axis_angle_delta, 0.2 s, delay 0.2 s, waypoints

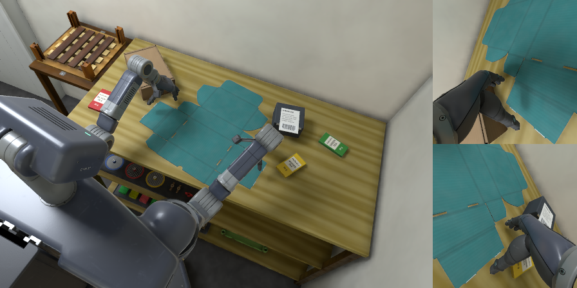R 559 -305 48, -15 -19 -97, 92 34 -21, 96, tips 15 -12 123, 21 106 124, 4 106 125, -13 107 122, -28 104 102. L 622 156 47, -10 22 -97, -79 57 21, 96, tips 15 12 123, 21 -106 124, 4 -106 125, -13 -107 122, -28 -104 102. Base. Camera -66 -346 1053, 50 18 -85, 43 -90 7

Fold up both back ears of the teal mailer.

right position: 0.0 0.0 -0.8; rotation: -0.42 -0.86 0.28 0.1; thumb: 0.0 0.0 0.0
left position: 0.0 0.0 -0.8; rotation: -0.06 -0.30 0.95 0.6
base: -0.1 0.0 0.0
